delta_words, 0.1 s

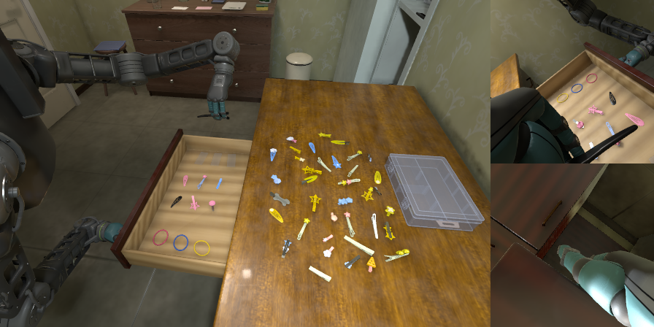R -341 704 434, 71 -70 -11, 69 71 -12, 0, tips 65 95 80, 23 80 105, 4 84 111, -13 79 106. L -104 504 772, 0 100 0, 23 0 97, 7, tips 16 -33 124, 22 -55 126, 5 -55 126, -12 -50 122. Base. Camera 1355, -1 69 72, 100 2 0

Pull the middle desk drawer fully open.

R left 9 up 2 away 4 tipaway 1i500499499m500498501r500496500 L away 1 close 7t500486495i499509497m500502499r500502499
